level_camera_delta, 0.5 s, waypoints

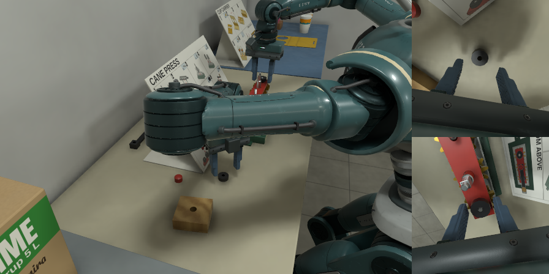R 178 406 979, -1 100 0, -90 -1 43, 41. L 42 522 654, 1 100 0, 92 0 40, 55. Base. Camera 570, -1 55 84, 100 2 0

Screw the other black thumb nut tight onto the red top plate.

R501473501500500500500 L496510505 B500500500
